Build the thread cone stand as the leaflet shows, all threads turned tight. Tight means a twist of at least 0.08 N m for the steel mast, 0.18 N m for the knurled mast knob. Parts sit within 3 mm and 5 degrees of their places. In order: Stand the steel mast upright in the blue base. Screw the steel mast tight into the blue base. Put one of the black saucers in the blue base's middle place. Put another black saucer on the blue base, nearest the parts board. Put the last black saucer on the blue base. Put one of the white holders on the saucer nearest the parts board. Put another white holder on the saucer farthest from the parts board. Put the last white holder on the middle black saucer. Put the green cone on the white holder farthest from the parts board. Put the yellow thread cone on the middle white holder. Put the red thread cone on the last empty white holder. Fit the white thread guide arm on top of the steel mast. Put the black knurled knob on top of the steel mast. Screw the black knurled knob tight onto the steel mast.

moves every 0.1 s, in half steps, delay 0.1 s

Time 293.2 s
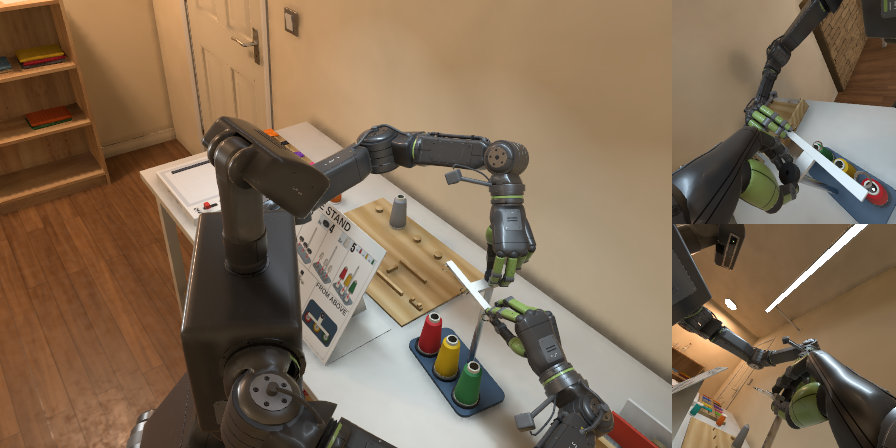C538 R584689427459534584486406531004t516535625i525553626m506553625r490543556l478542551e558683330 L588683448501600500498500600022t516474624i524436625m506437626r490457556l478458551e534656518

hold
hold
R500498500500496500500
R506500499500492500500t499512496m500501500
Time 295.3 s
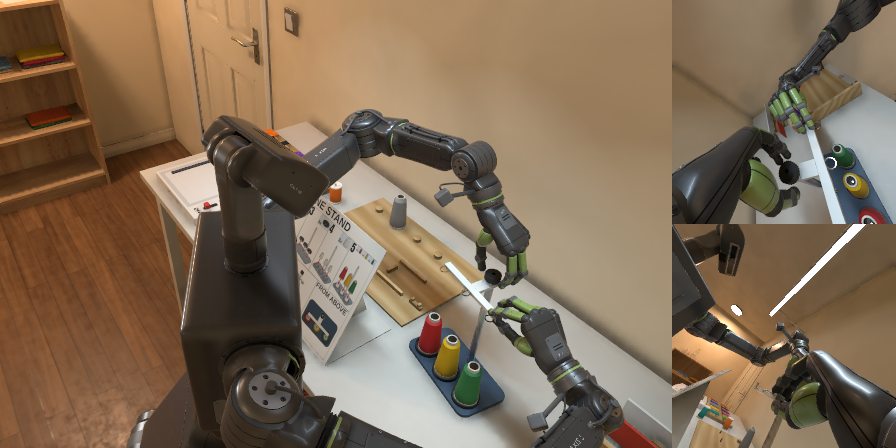C538 R586689427453534581484406530004t516535625i525554626m506554624r490543556l478542551e560683335 L588683448500600501429500570038t515480624i524426626m506427626r490459562l478460556e525649525

L501498498500404500500r500500502
L500498497500400500500r500500502e528454456
L498498499500392500500r500500502l501500501
L497498500500386500500r500501501e544446417
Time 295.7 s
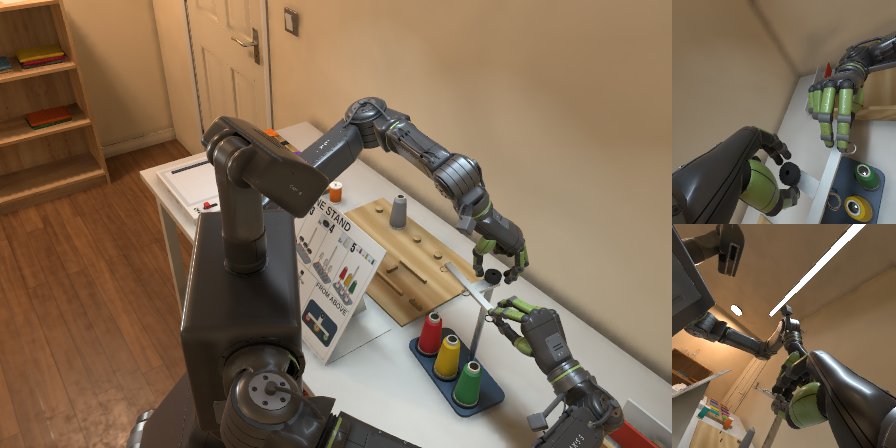C538 R586689427453534581484406530004t516535625i525554626m506554624r490543556l478542551e560683335 L588683449500600500400500506037t515479624i524427626m506427626r490459565l478460558e528640519

L497500500500384500500r500501501e546450403
L496498499500384503500l500501501e538448397
L494500498502384504500e521432383
L496498499502384501500e509430378
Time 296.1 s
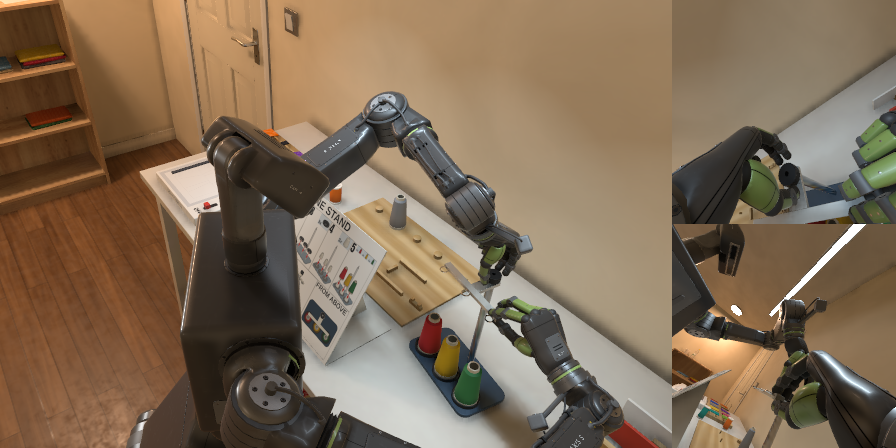C538 R586689426453534581484406530004t516535625i525554626m506554624r490543556l478542551e560683335 L588683449500600499429500429037t515479624i524427626m506427626r490460566l479461559e537629501

L496496499500398500500e509462401
L496496499500418500500t500496500i500505500m500504500
L496498502502450501500t500495500i500506500m500506500
Lt500495500i500506500m500506500
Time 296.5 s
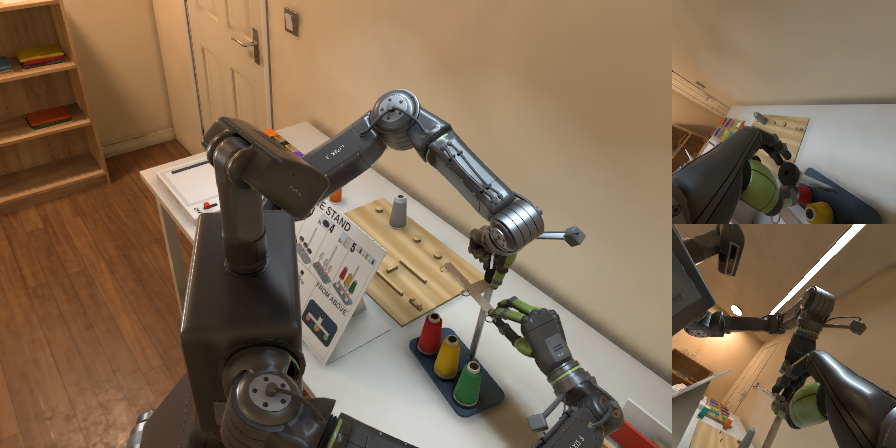C538 R586689426453534581484406530004t516535625i525554626m506554624r490543556l478542551e560683335 L588683448500600500497500400035t515478624i524428626m506428626r490460566l479461560e539620481

Lt500496500i499506500m500506500
L497498500498500499500t500501500i500506500m500506500
Li500502500m500506500
Lt500496499i500503499m500502499
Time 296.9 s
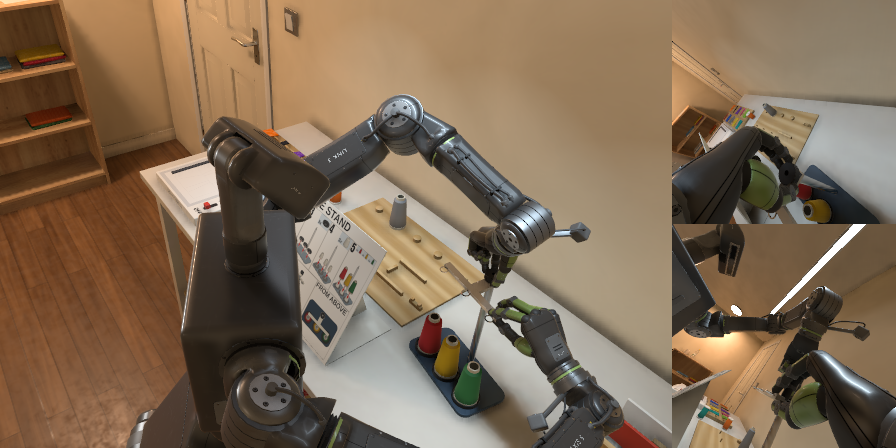C538 R586689426453534581484406530004t516535625i525554626m506554624r490543556l478542551e560683335 L588683449500600500506500400025t515475625i524435626m506436626r490460566l479461560e540620479

L497500500t501489498i499506498m500504497r500499498l500499498
Lt502483496i498509497m500507496r500500497l501500497
Lt501486497i498508498r500500497l501499497
L497498500500502500500t501488497m500506498r500500497l501499497
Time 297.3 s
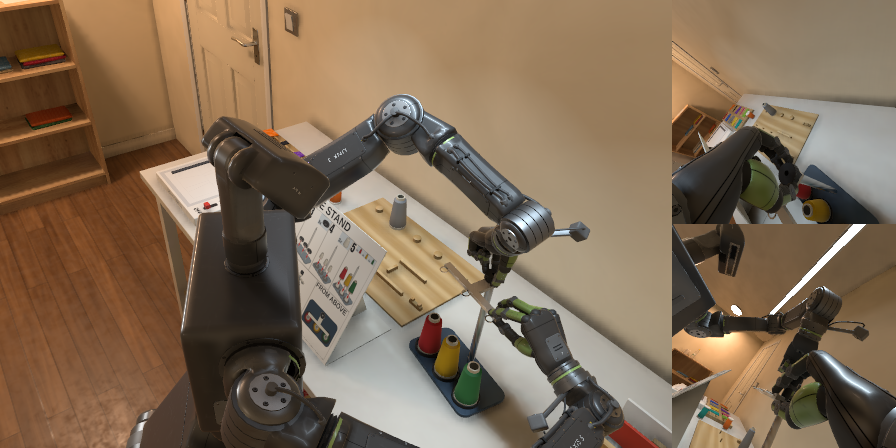C538 R586689426453534581484406530004t516535625i525554626m506554624r490543556l478542551e560683335 L588683449500600500506500400022t515474624i524436626m506437625r490460564l479461558e540621479

L499498502500520500500r500500497
L499498502500544500500r500500497l500500498
L499498502500568500500e481486539
L500498500500586500500t500488497m500505498r500500497l500500498
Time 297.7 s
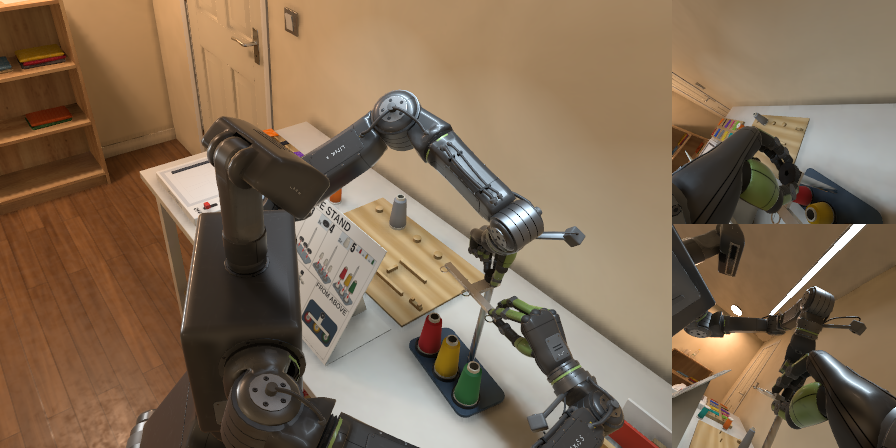C538 R586689426453534581484406530004t516535625i525554626m506554624r490543556l478542551e560683335 L588683449500600500483500401022t516474624i523436626m506437625r490460560l479460555e538620482

L500498500498596499500
L500498500498596499500t499488497r500499497l500499498e468504577
L500498500498596499500
L498498499500596500500
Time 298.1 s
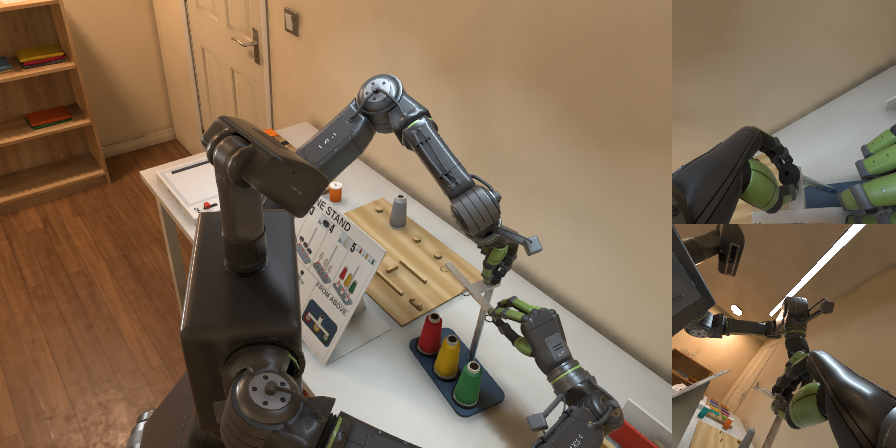C538 R586689426453534581484406530004t516535625i525554626m506554624r490543556l478542551e560683335 L588683449500600500423500436022t515474624i523436626m506437625r490459557l479459552e532618496

L498498499500596500500r499499499l500499499e467534581
L498498499498596499500
L498498499498594499500
L498498499501594498500r500498499
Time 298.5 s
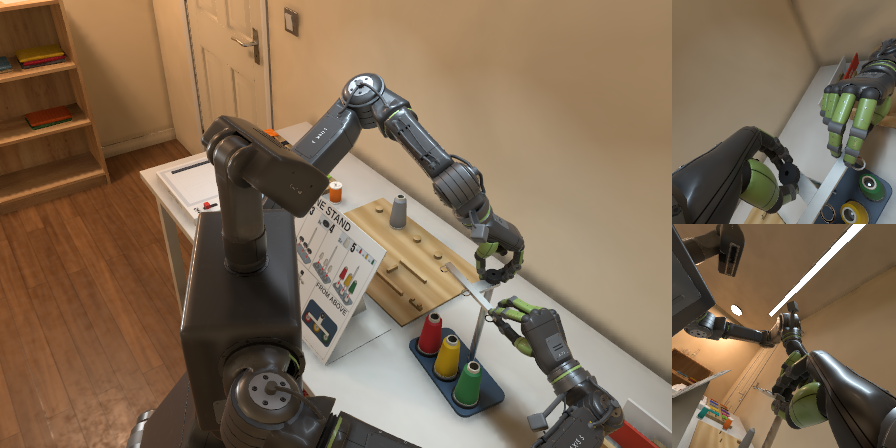C538 R586689426453534581484406530004t516535625i525554626m506554624r490543556l478542551e560683335 L588683448500600500400500502022t515474624i523436626m506437625r490458556l478458551e525625514

L497498497501592498500e487550541
L497498497498590499500t499486497
L497498500498582499500t499485496i499509497e512560517
L497498500500572500500t498488497i500508497m500504498
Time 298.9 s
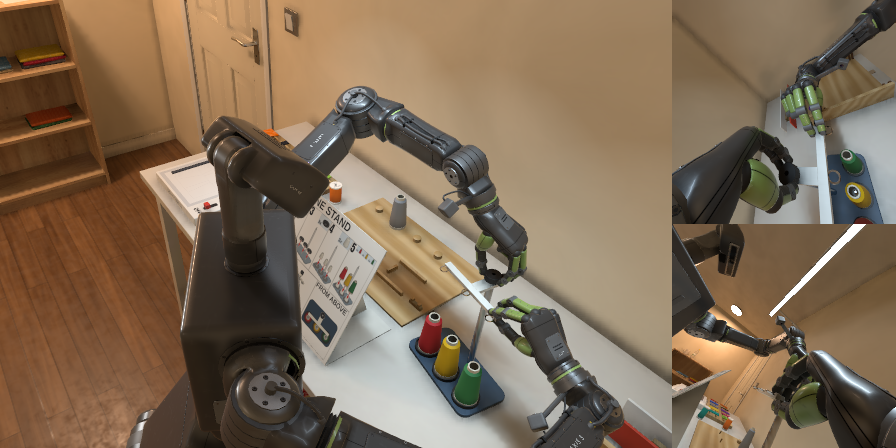C538 R586689426453534581484406530004t516535625i525554626m506554624r490543556l478542551e560683335 L588683448500600500423500564022t515474624i523436626m506437625r490457556l478458551e522637523

L497498500500556500500
L497496497500536497500i499508498
L496496499500524497500t498487497m500505498
L496496499500520500500t499485496i498509497m500506498
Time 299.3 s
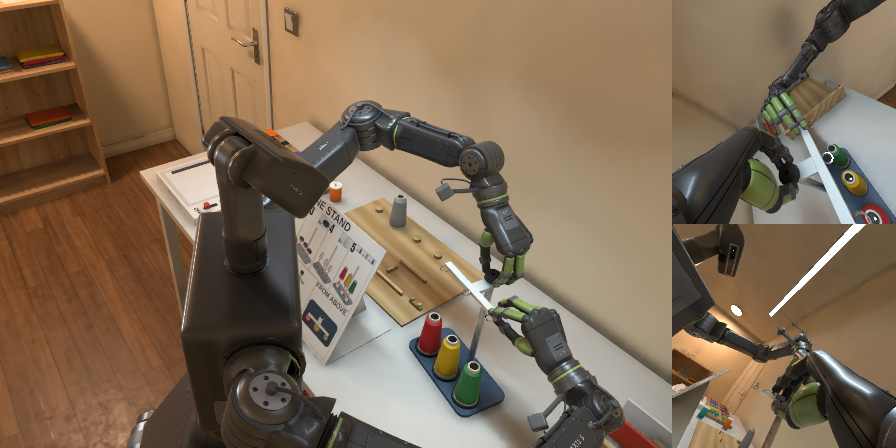C538 R586689426453534581484406530004t516535625i525554626m506554624r490543556l478542551e560683335 L588683448500600499450501587022t515474624i525436626m506437625r490457556l478458551e525645524

L498498499500518500500t499484496i498510497m500507498
L498498499500518500500m500508497
L497496500500518500500
L497498500500520500500t499483495
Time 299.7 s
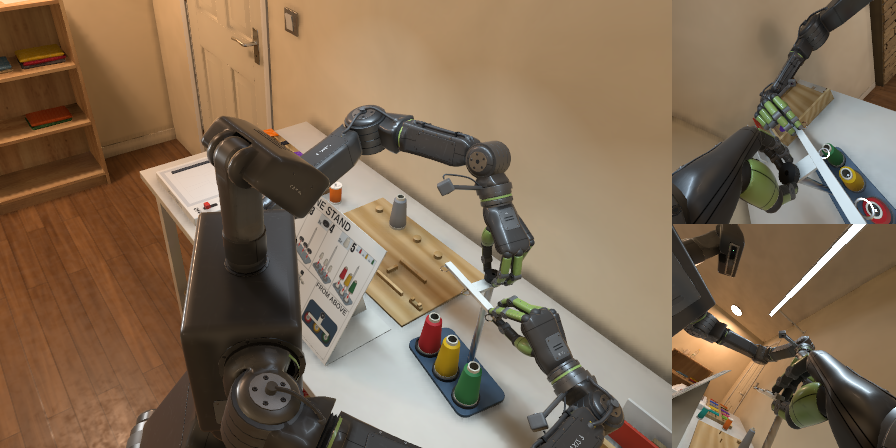C538 R586689427453534581484406530004t516535625i525554626m506554624r490543556l478542551e560683335 L588683448500600499462501593022t515473624i524436626m506437625r490457556l478458551e527647523

L497498500500516500500
hold
hold
Lt499488497i499508498m500505498
Lt500496499i500503499m500502499
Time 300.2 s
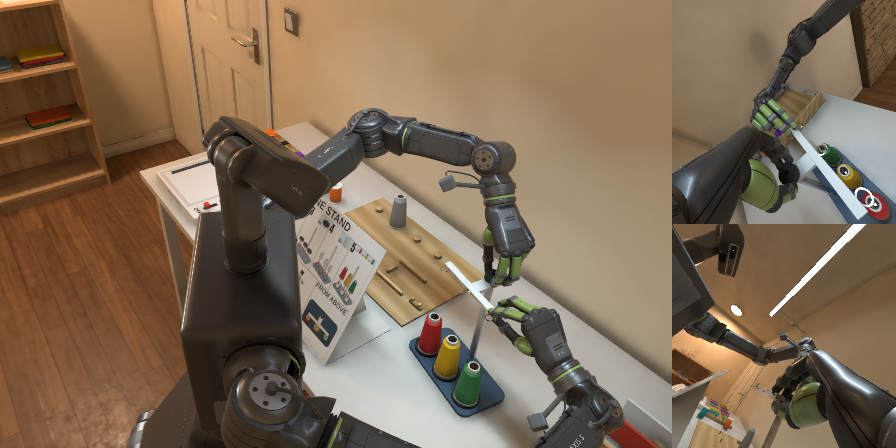C538 R586689427453534581484406530004t516535625i525554626m506554624r490543556l478542551e560683335 L588683448500600499470501596022t515473624i524436626m506437625r490457556l478458551e528648522

Lt500501500i500499500m500499500
Lt500503500i500497500m500497500
Lt500505500i499495500m500495500
Lt500507500i499492500m500490500r500502504l501502502
Lt500503500i499494500m500493500l500501502
L498498499i500498500r500502507l500502505
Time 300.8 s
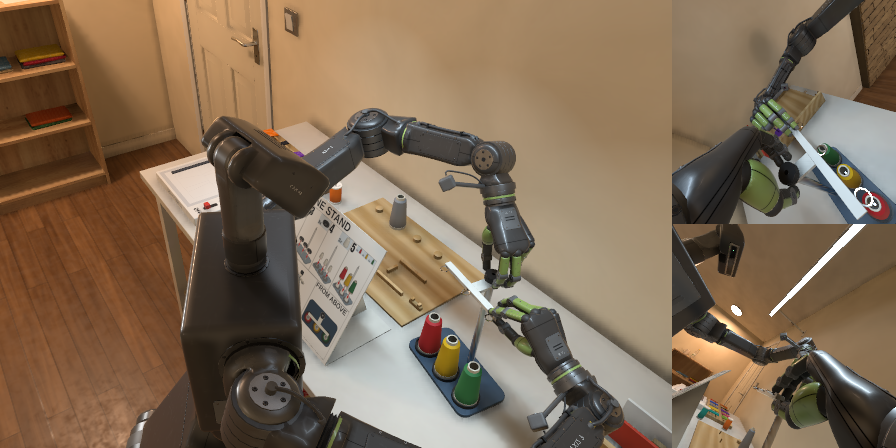C538 R586689427453534581484406530004t516535625i525554626m506554624r490543556l478542551e560683335 L588683448500600499471501596037t515480624i524428626m506428626r490458558l478459552e528648522

Lm500500499r500500504l500500504
Lr500500502l500500502
Lm500501500r500500502l500500502
hold
Lr500500502
L497498500500496500500r500500502l501500501
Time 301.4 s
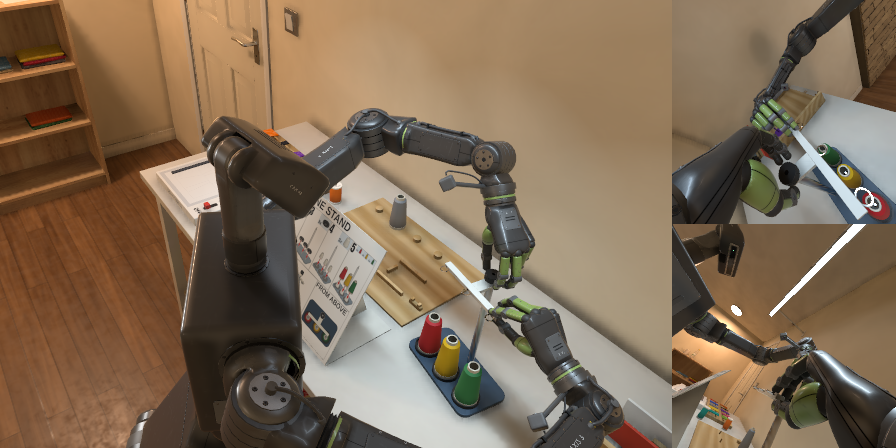C538 R586689427453534581484406530004t516535625i525554626m506554624r490543556l478542551e560683335 L588683448500600499471501596037t515480624i524427626m506427625r490459564l478460557e528648522

L499498502501476498500l501500501
L500498503503452500500r500501501e480478512
L499498502502432501500l500501501
L499498502500420500500
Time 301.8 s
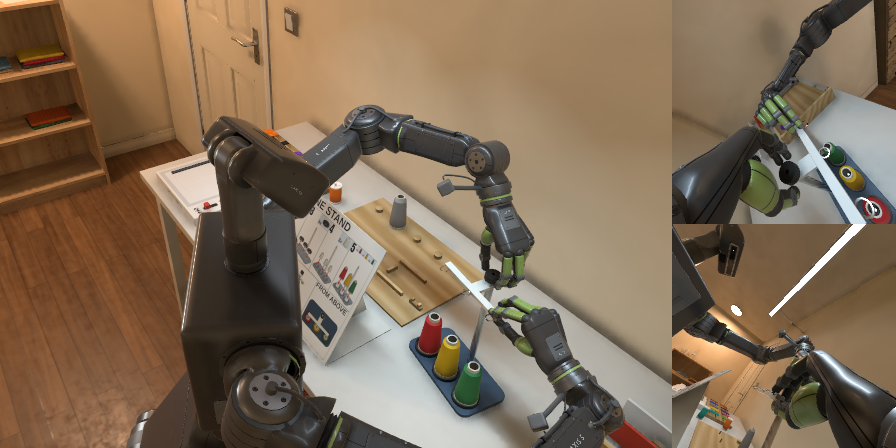C538 R586689427453534581484406530004t516535625i525554626m506554624r490543556l478542551e560683335 L588683448500600500454500589037t515480624i524427626m506427625r490459566l479460559e526646524

L498498499498422499500e483456496
L498496499498434499500t500497500i500505500m500504500
L498496499500458500500t500495500i500507499m500505500
Li500507499m500505500
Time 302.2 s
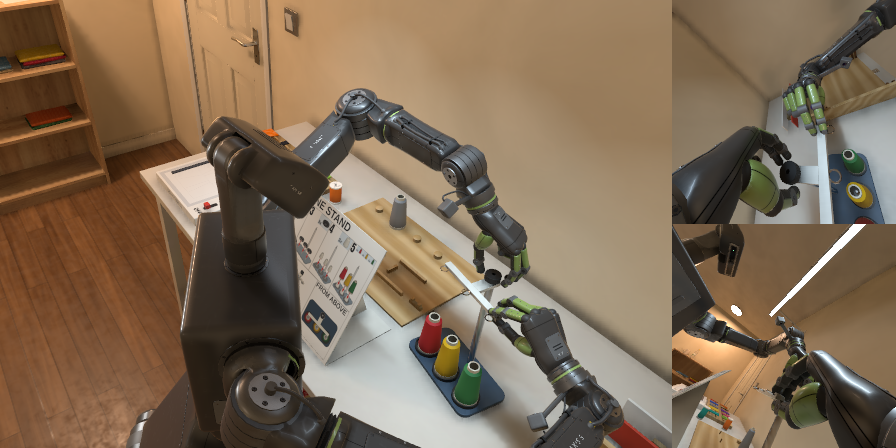C538 R586689426453534581484406530004t516535625i525554626m506554624r490543556l478542551e560683335 L588683449501600500414500552035t515479624i524429626m506428625r490460566l478461559e522637524

Lt500496500i500506500m500505500
Lt500496500m500505500
Lt500501500i499499500m500505500
Lm501505500
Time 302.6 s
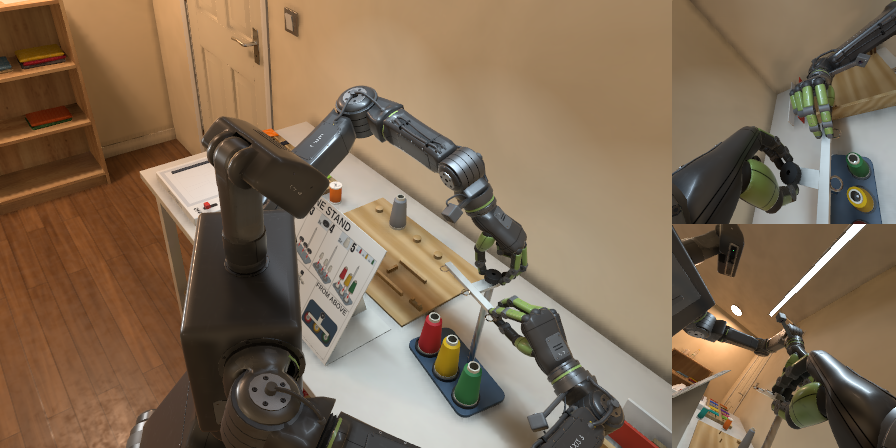C538 R586689427453534581484406530004t516535625i525554626m506554624r490543556l478542551e560683335 L588683449500600500411500545025t515475624i524435626m506435625r490460566l478461559e522636523

Lm501505500
Lt500494499i500504499m500502499
Lt501489498i500507499m499503498r500500498l501499498
Lt501488498m499504498r500500497
L497498497500510500500t501488497i499507498m500505497r500500497l501499497
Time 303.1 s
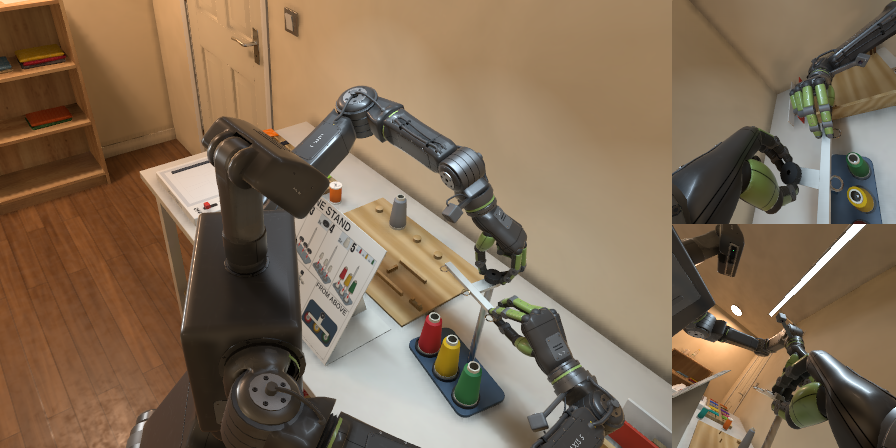C538 R586689427453534581484406530004t516535625i525554626m506554624r490543556l478542551e560683335 L588683449500600500411500545023t515474624i524435625m506438625r490460566l479461559e522636523

L497498497500524500500t501487497i499508498m500506497r500500497
L497498497500538500500t501485496i499509497m500507497r500500497l500500498
L497498497500548500500t501483495i498510497r500500497l500500498
L496498499500548500500t501481495i498511497m500508497r500500497l500500498
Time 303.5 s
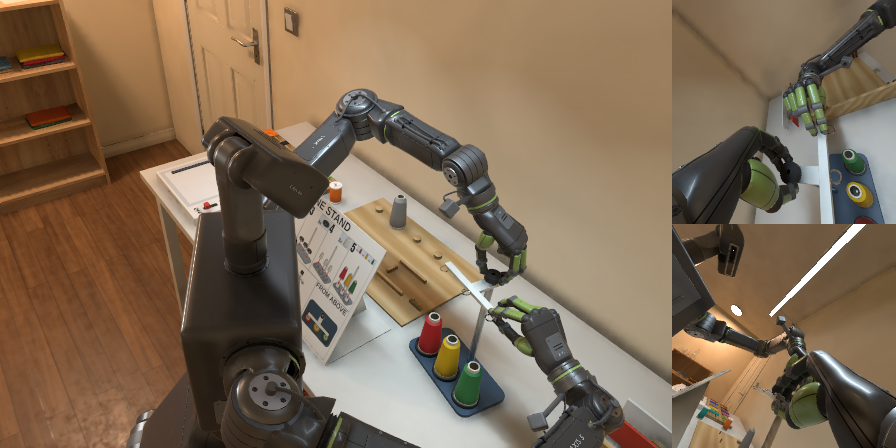C538 R586689427453534581484406530004t516535625i525554626m506554624r490543556l478542551e560683335 L588683449500600500419500559021t516473624i524435626m506439625r490460562l479460556e522639524

L496498499498540499500r500499497l500499498e508516499
L496498499498530499500l500499498
L494498498500524500500i499512496r500499498l500499498
L494498498502520501500
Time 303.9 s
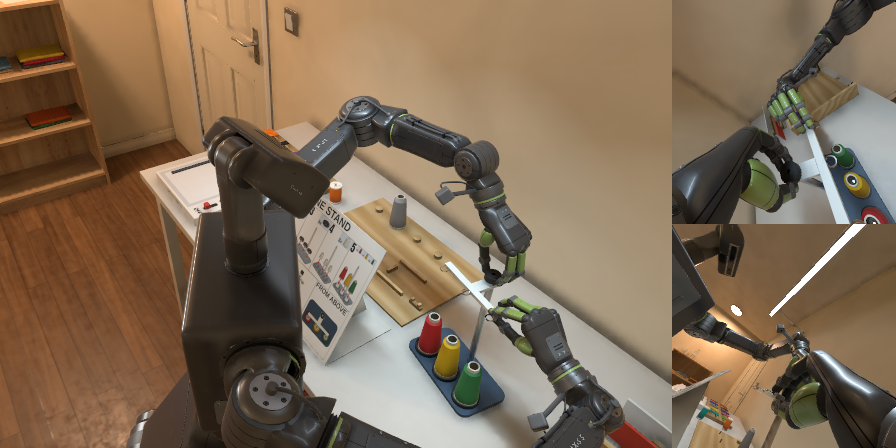C538 R586689427453534581484406530004t516535625i525554626m506554624r490543556l478542551e560683335 L588683449501600500440501580021t516473624i523435626m506439625r490459558l479459553e524643525

L496498499502518501500
L494498498500520500500t500482494r499499499l500499499
L493498499500520500500
L494498501500518500500
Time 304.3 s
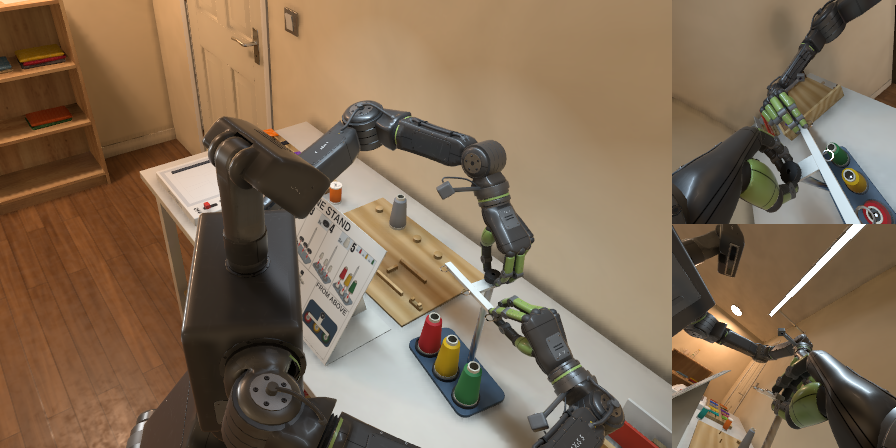C538 R586689426453534581484406530004t516535625i525554626m506554625r490543556l478542551e560683335 L588683448500600500452500588021t515473624i524435625m506439625r490459557l478458551e525645524

Rt498511497m500499501 L494498501500518500500r500498499
L493498499502520501500
L493498499502520501500
hold
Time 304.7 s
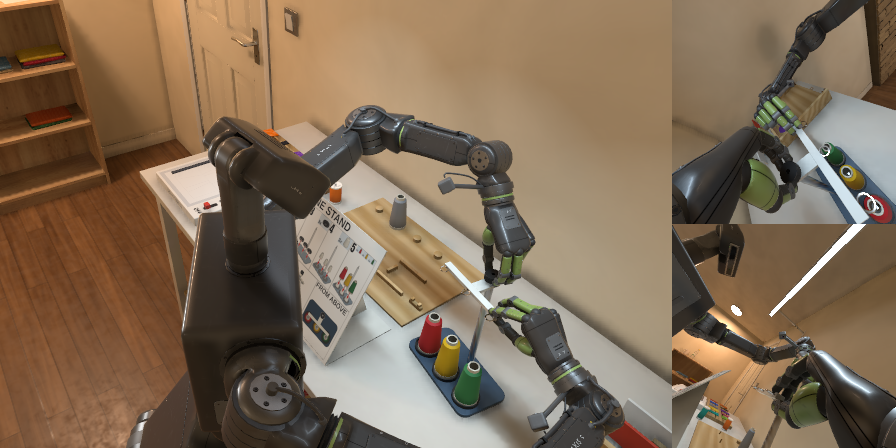C538 R586689426453534581484406530004t516535625i525554626m506554625r490543556l478542551e560683335 L588683448500600500465501594021t515472624i524435625m506439625r490457556l478458551e527647523

L494498501500504500500
hold
hold
Lt501489497i499507498m500505498
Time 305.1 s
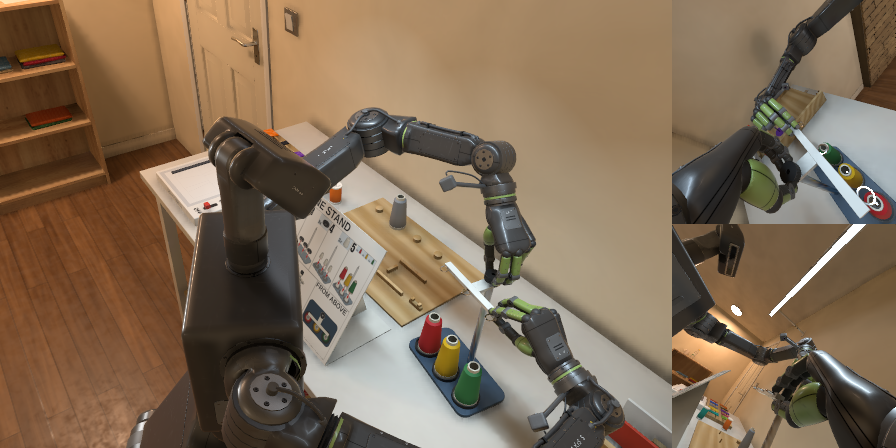C538 R586689426453534581484406530004t516535625i525554626m506554626r490543556l478542551e560683335 L588683448501600499470501595021t515473624i524435625m506439625r490457556l478458551e528648522

Lt500498500i500501500m500501500
Lt500502500i500498500m500498500
Lt500504500i500496500m500496500
Lt500507500i500493500m500490500r500501501l500501501
Lt501505500m500489500r500501502l501502504
Lt501502500i500497500r500502506l500501503
